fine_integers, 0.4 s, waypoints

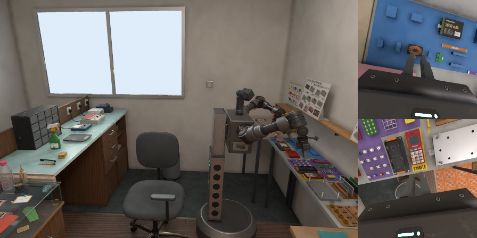R 476 -299 1014, 25 0 -97, 0 -100 0, 13. L 641 357 899, 50 -1 -87, -1 -100 0, 17. Base. Camera -318 -1877 1754, -7 96 -29, 100 7 0
47586,-29883,101369,-31117,86,-4001,1280,64105,35737,89907,30310,-159,8076,1693,0,0,0

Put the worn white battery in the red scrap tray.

47586,-29917,101373,-31112,87,-4004,1280,58799,29333,90943,30603,-156,6990,5693,-3,0,-2
